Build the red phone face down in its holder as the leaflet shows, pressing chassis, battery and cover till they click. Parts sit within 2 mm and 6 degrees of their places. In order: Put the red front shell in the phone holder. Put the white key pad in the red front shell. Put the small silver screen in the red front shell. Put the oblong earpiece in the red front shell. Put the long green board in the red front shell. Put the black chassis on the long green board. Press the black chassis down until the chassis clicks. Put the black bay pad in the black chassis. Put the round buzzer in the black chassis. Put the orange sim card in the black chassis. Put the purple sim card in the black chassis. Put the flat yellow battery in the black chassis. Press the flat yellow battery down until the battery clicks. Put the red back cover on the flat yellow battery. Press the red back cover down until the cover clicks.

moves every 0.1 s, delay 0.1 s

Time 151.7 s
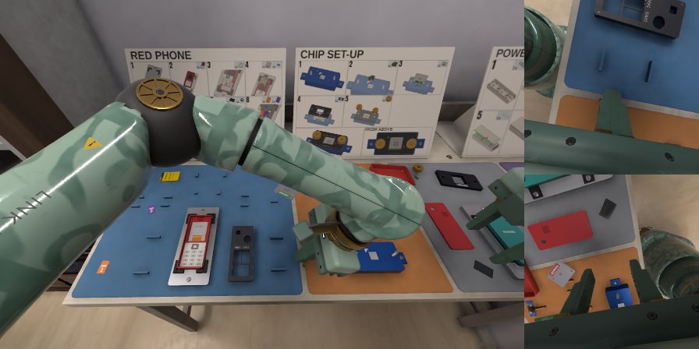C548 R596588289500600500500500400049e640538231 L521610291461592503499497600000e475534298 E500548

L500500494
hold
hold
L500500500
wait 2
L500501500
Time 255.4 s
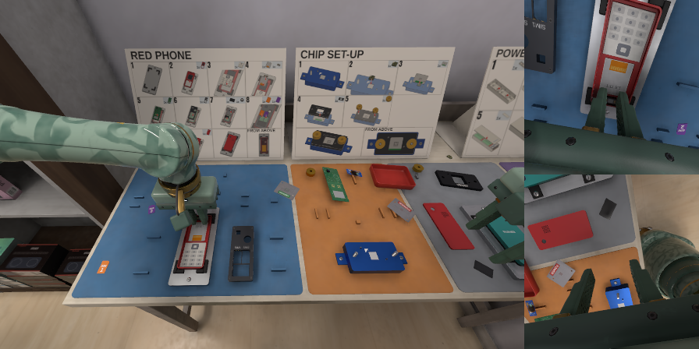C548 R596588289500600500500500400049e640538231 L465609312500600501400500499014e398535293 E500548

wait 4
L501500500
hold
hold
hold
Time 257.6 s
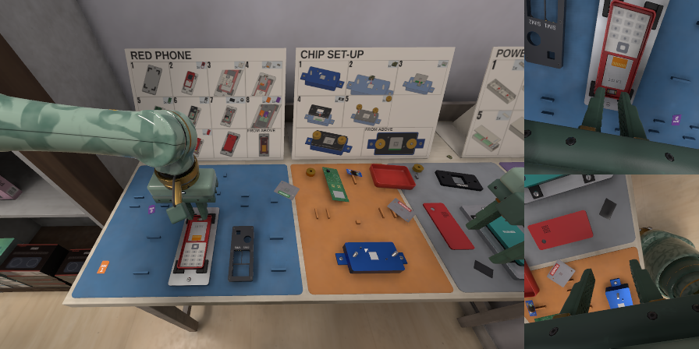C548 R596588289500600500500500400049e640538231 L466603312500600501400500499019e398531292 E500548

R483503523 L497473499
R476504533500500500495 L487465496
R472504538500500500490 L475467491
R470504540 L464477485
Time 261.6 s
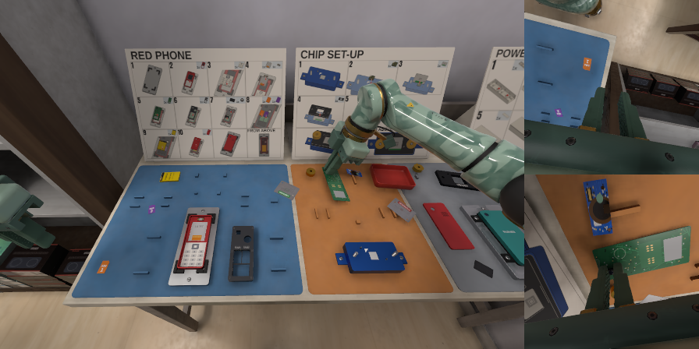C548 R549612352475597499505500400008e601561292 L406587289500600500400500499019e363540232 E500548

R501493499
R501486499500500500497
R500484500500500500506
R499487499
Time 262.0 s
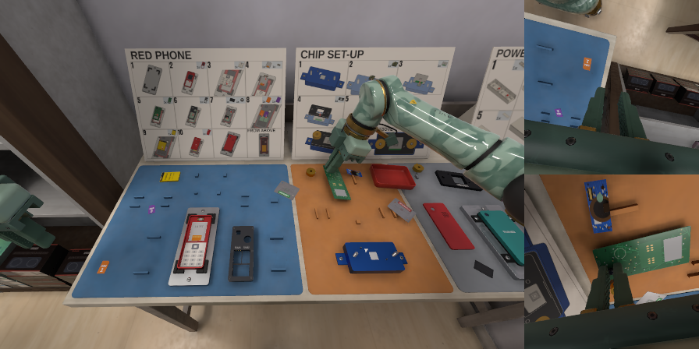C548 R549609352475597499505500400007e601560292 L406587289500600500400500499019e363540232 E500548

R499492499
hold
hold
hold
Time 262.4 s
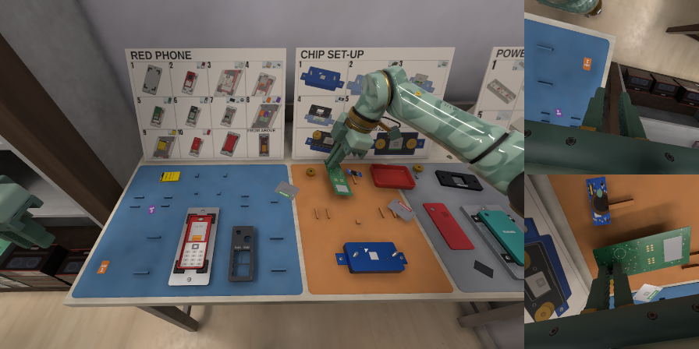C548 R549605352475597499505500400007e602558292 L406587289500600500400500499019e363540232 E500548

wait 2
R496486497
R489475494500500499500
R474477487500500498500
R459488480500501497500
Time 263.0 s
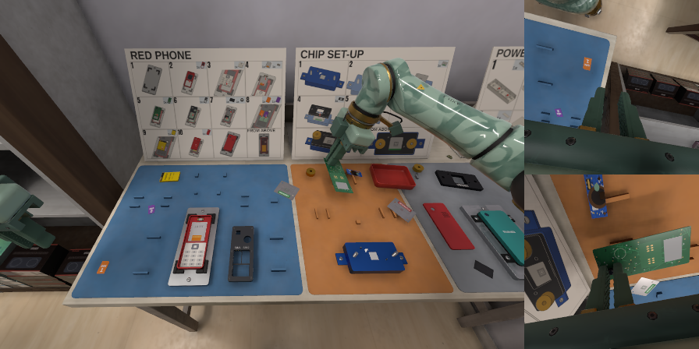C548 R547600351476597499505500400007e601555293 L406587289500600500400500499019e363540232 E500548

R452496476500501496500
R451499476500501496500
R452499476500501496500
R451500475500501497500
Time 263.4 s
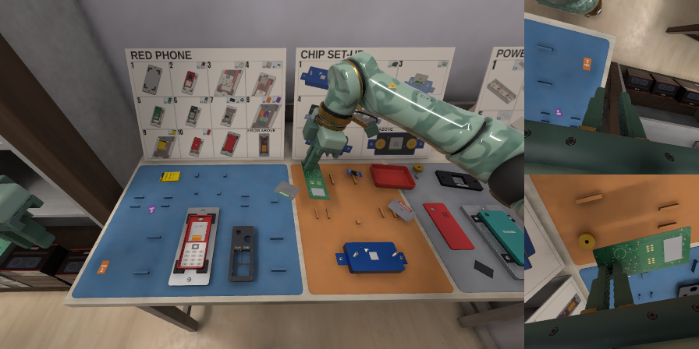C548 R528597342481598500503500400007e594555297 L406587289500600500400500499019e363540232 E500548

R451500476500500497500
R452500476500500497500
R452499476500501496500
R452499476500501496500
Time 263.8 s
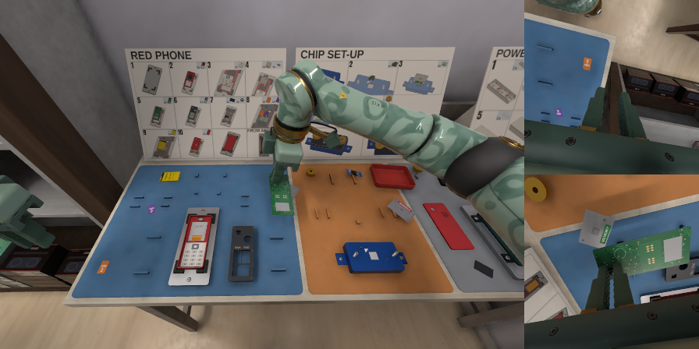C548 R507597332486599500502500400007e579555302 L406587289500600500400500499019e363540232 E500548

R451500476500501497500
R451500476500501497500
R452500476500501497500
R452500476500501497500
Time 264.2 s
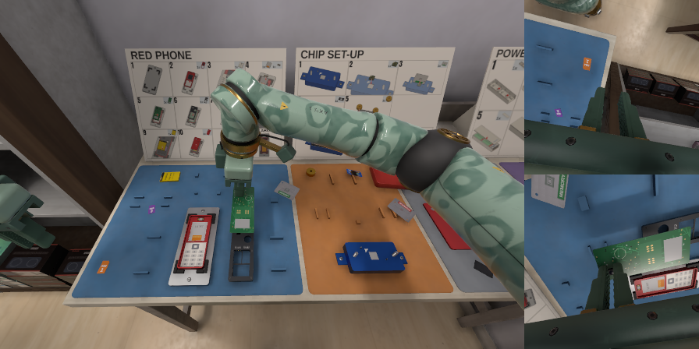C548 R486597322492600500501500400007e560554304 L406587289500600500400500499019e363540232 E500548

R454504477500500497500e452491493
R459508480501500497500
R472514486
R487518493
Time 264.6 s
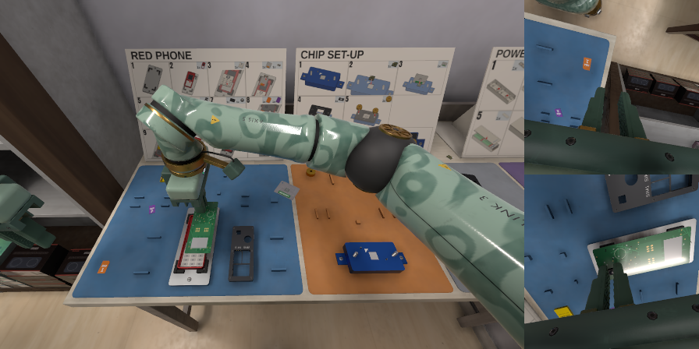C548 R467599313498600500500500400007e539551302 L407587289500600500400500499019e363540232 E500548

R497513499
hold
hold
hold
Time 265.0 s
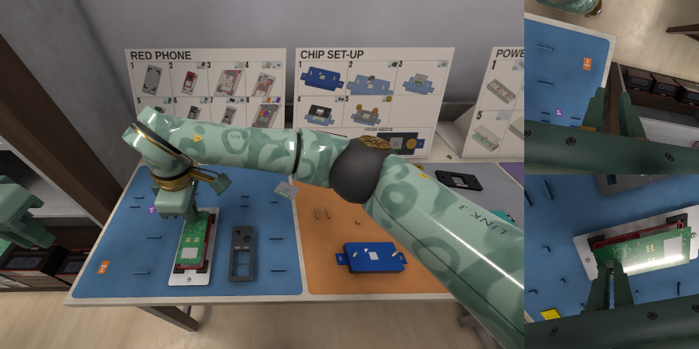C548 R463604311497600501500501400007e536554300 L406587289500600500400500499019e363540232 E500548

R501506500
R501512500
R501511500
R500506500500501500500
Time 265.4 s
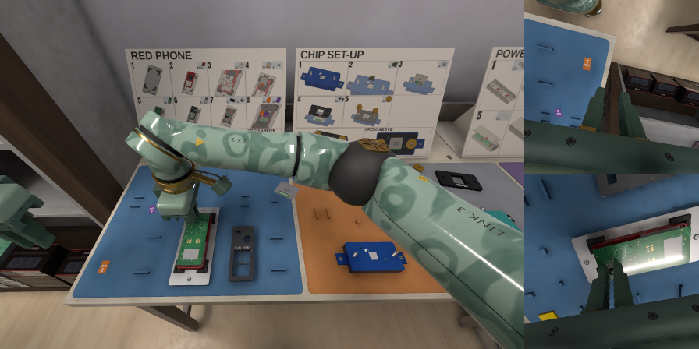C548 R463607311497600501500501400007e536556300 L406587289500600500400500499019e363540232 E500548

R500505500
R500504500500500500500
R500502500
R500501500
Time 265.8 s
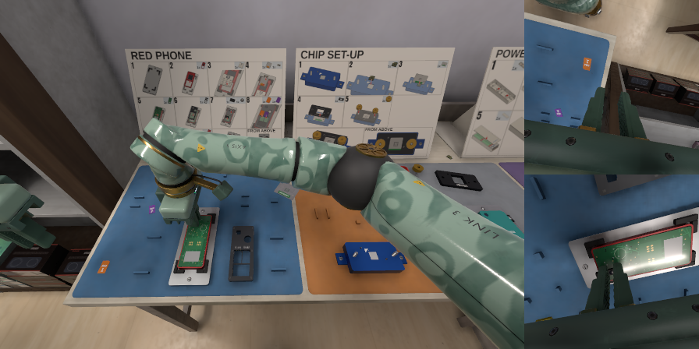C548 R463610311497600500500500400007e536557299 L406587289500600500400500499019e363540232 E500548

hold
hold
R501501500500500500490
hold
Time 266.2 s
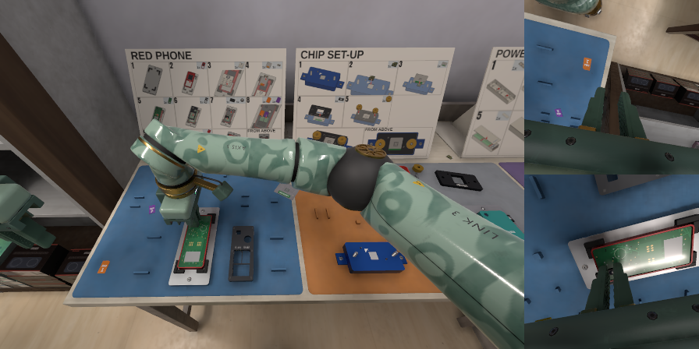C548 R463610312497600501500501400007e536557299 L406587289500600500400500499019e363540232 E500548

R500501500
R500500500500500500510
R500500500500500500506
hold
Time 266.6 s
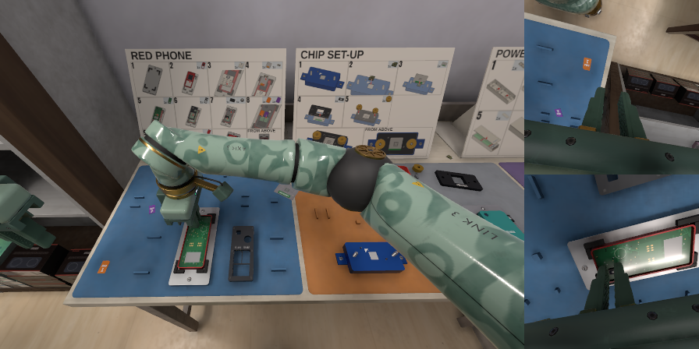C548 R463610311498600500500500400016e536558299 L406587289500600500400500499019e363540232 E500548

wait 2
R500500500
R500499499
R500494499
R501489499
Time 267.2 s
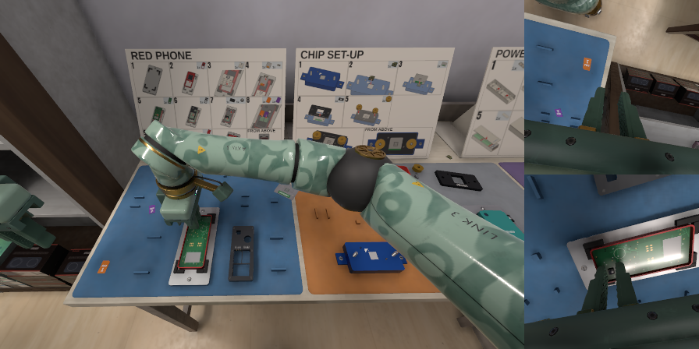C548 R463610311497600500500500400013e536558299 L406587289500600500400500499019e363540232 E500548

R501486499
R500487499
R500492500
hold
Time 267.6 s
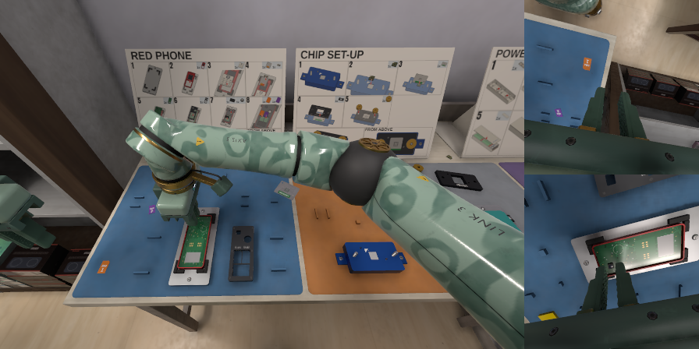C548 R464606311497600501500501400013e536555300 L406587289500600500400500499019e363540232 E500548

hold
R502486499 L512501509500500500506
R505472498 L524503519500500500515
R517465498500498500500 L536504526
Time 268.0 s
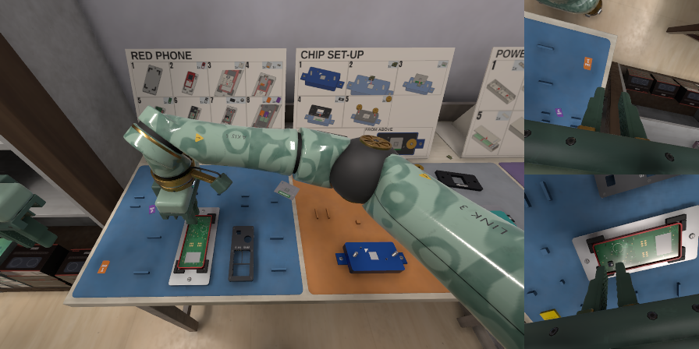C548 R464603311498600500500500400013e537553300 L408587291500600500400500499026e363539234 E500548

R531467496500496500500 L543505528500500500509
R543477494500495499500 L549505524
R550490493500494499500 L552505517500500500508
R552496493500494499500 L554505509501500499500e529484550
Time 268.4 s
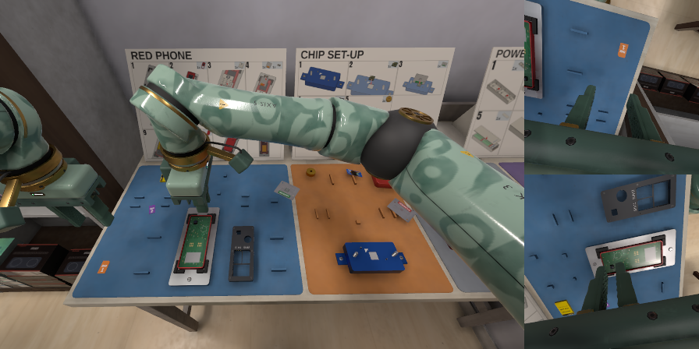C548 R475590310497600501504501400013e548546304 L425589302499600500400499499043e369531257 E500548

R553498492499494499500 L556505503501501499507e531485546
R554498492499494499500 L556505498e534490544
R554498492500493499500 L556505494500500499505e538493542
R553499492500493499500 L555506491e541494539
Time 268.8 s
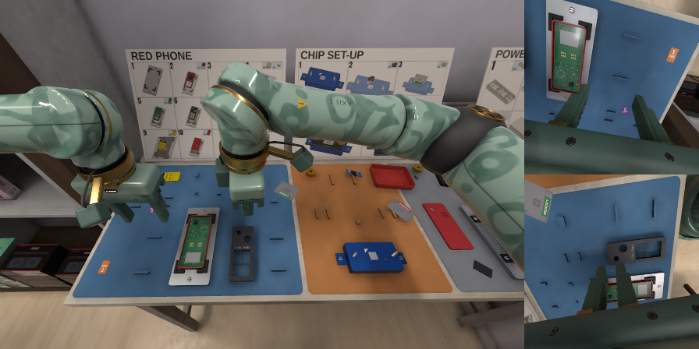C548 R497589307498600500513501401013e570546305 L448592304499600500400499499058e382526277 E500548

R553498492500494499500 L555505489
R553499493499494499500 L555505489
R553498493499494499500 L555505491
R553499492500494499500 L553507492
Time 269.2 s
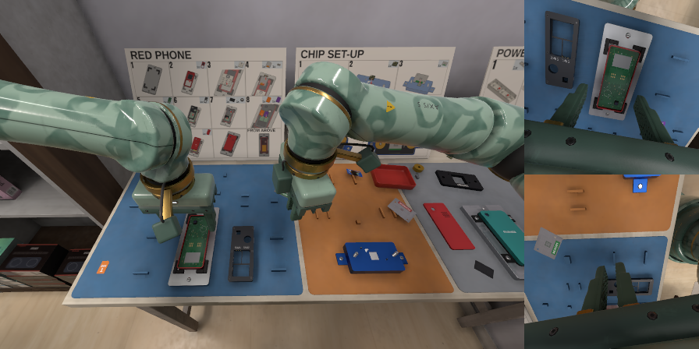C548 R519588304498600500522501402013e592545299 L471594300499600500400499499063e401522293 E500548

R553499492500494499500 L548510492
R553500492500494498500 L533515494
R553500492499493498500 L516518497
R552501492499493499500 L505512498
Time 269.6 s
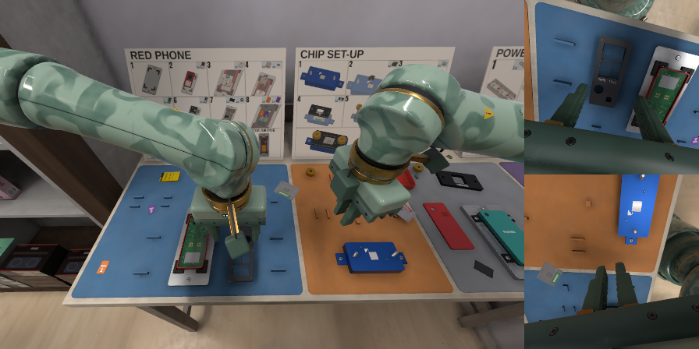C548 R541587301499600501530501405013e612543287 L490599297499600500400499499063e421523301 E500548

R552501492500494499500
R549501493500494499500
R545501493500495499500
R535500495500496499500
